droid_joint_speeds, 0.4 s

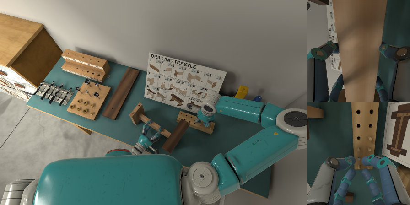R joints 75 86 -99 123 -97 60 -56, 345 -380 125, 0 0 -100, 33 -95 0, 20, tips 0 -17 124, 17 0 123, 0 17 123, -17 0 123. L joints -1 -1 -59 87 -101 -20 145, 340 -128 72, 77 -64 1, -44 -54 -71, 78, tips 0 48 123, 44 0 123, 0 -43 122, -49 0 122. Torso joints 569. Base. Camera 28 -166 1025, 44 4 -90, -4 -100 -7

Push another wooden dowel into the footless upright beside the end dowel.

[-0.01, -0.06, -0.11, -0.05, -0.07, -0.10, 0.01, 0.84, 0.000, 0.000, 0.000, 0.000, 0.000, 0.000, 0.000, 0.000, 0.000, 0.000, 0.000, 0.000, 0.01, 0.01, -0.01, -0.02, -0.02, -0.02, 0.03, 0.50, 0.000, 0.000, 0.000, 0.000, 0.000, 0.000, 0.000, 0.000, 0.000, 0.000, 0.000, 0.000, 0.004, 0.000, 0.000, 0.000]
